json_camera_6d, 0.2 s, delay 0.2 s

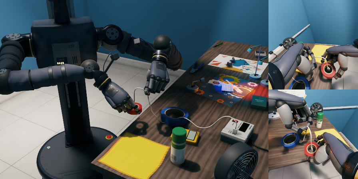R -4 70 1078, 51 58 63, 49 40 -77, 37, tips 15 12 124, 15 81 126, 7 45 62, -10 43 56, -22 42 50. L 45 22 1030, -35 91 21, -14 -27 95, 0, tips 18 -39 106, 20 -51 108, 7 -45 63, -10 -43 56, -22 -41 51. Camera 652, -2 -88 -47
{"right": {"position": [-0.004, 0.070, 1.078], "rotation": [0.702, -0.707, 0.085, 0.494, 0.397, -0.773], "gripper": 0.037, "thumb": [0.015, 0.012, 0.124], "index": [0.015, 0.081, 0.126], "middle": [0.007, 0.045, 0.062], "ring": [-0.010, 0.043, 0.056], "little": [-0.022, 0.042, 0.050]}, "left": {"position": [0.045, 0.022, 1.030], "rotation": [-0.926, -0.302, -0.225, -0.143, -0.269, 0.953], "gripper": 0.000, "thumb": [0.018, -0.039, 0.106], "index": [0.020, -0.051, 0.108], "middle": [0.007, -0.045, 0.063], "ring": [-0.010, -0.043, 0.056], "little": [-0.022, -0.041, 0.051]}}

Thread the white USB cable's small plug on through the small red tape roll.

{"right": {"position": [-0.004, 0.052, 1.046], "rotation": [0.702, -0.707, 0.085, 0.494, 0.398, -0.773], "gripper": 0.021, "thumb": [0.015, 0.030, 0.122], "index": [0.016, 0.064, 0.123], "middle": [0.007, 0.045, 0.062], "ring": [-0.010, 0.043, 0.056], "little": [-0.021, 0.042, 0.051]}, "left": {"position": [0.036, 0.046, 1.027], "rotation": [-0.922, -0.295, -0.251, -0.159, -0.301, 0.940], "gripper": 0.000, "thumb": [0.019, -0.049, 0.101], "index": [0.021, -0.042, 0.102], "middle": [0.007, -0.044, 0.063], "ring": [-0.010, -0.043, 0.056], "little": [-0.021, -0.041, 0.052]}}
